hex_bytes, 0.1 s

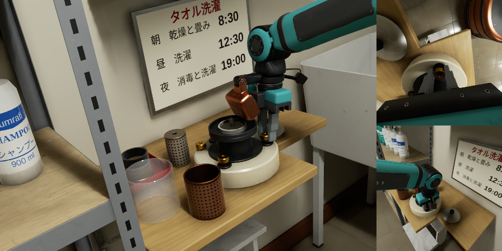R 128 444 892, -12 99 -6, 49 0 -87, 25. Camera 518, -6 40 91, 99 16 0

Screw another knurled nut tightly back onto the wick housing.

7F8810802856802A6FDB0
